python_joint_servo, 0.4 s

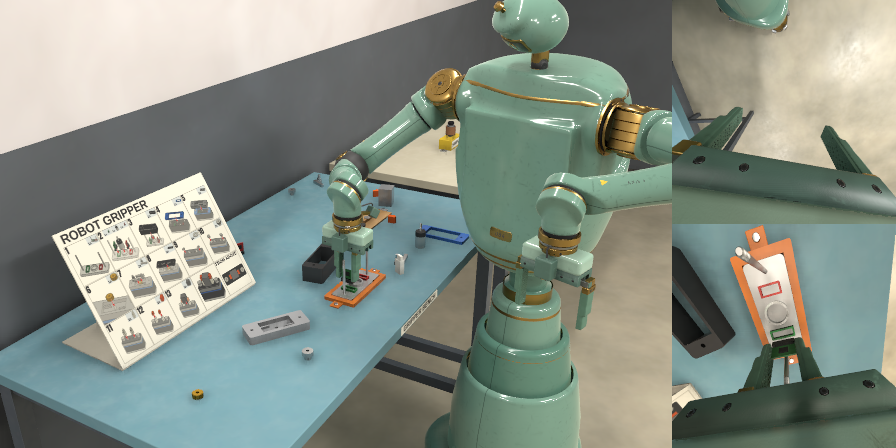R joints 44 37 -48 104 100 -131 81, 442 -218 59, 0 -2 -100, -24 97 -2, 31. L joints 109 58 -110 108 122 -95 77, 448 301 186, 1 0 -100, 0 100 0, 110. Torso joints 381. Base. Camera 1464 826 845, -63 -66 -41, -72 69 -2
right.servo_j([0.772, 0.638, -0.835, 1.814, 1.742, -2.281, 1.419])
right.gripper.move(0.031)
left.servo_j([1.897, 1.020, -1.927, 1.889, 2.135, -1.655, 1.339])
left.gripper.move(0.110)
torso.move(0.381)
base.move(0.000, 0.000, 0.000)

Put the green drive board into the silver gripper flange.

right.servo_j([0.737, 0.647, -0.815, 1.833, 1.708, -2.249, 1.375])
right.gripper.move(0.020)
